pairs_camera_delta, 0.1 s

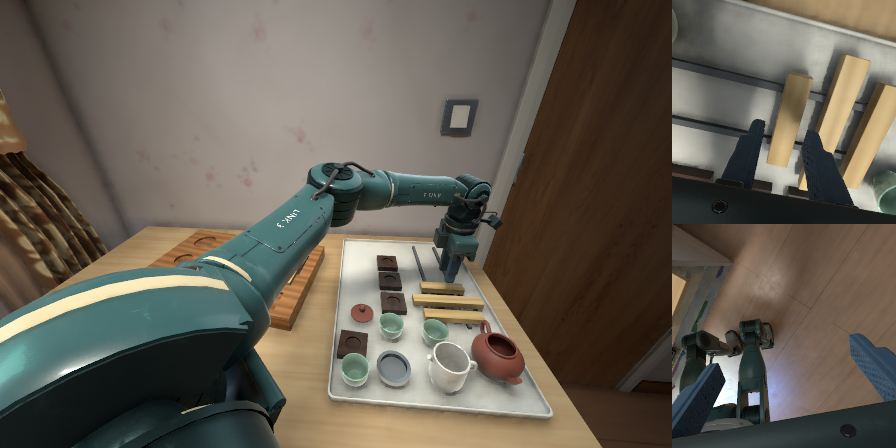R 456 209 -61, 0 88 48, 65 37 -67, 110. L 271 116 619, -1 87 49, -7 48 -87, 34. Base. Head 50 29. Camera 1268, 0 -88 -48

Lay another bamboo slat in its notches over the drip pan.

R: position x=+0 y=+0 z=+0 | L: position x=+0 y=+6 z=+1 | base forward=+0 left=+0 turn_left=+0.0 | head pan=+0.1 tilt=+0.0
